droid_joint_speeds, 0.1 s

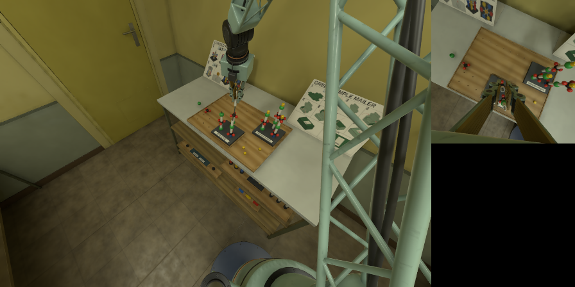R joints -35 34 103 -15 33 49, 730 433 261, 24 -1 -97, -3 -100 0, 13. Torso joints 163. Base. Camera 47 241 784, 54 25 -80, 42 -91 0

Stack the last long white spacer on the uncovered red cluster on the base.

[0.01, 0.14, 0.11, -0.12, -0.24, 0.14, 0.95, 0.000, 0.000, 0.000, 0.00]
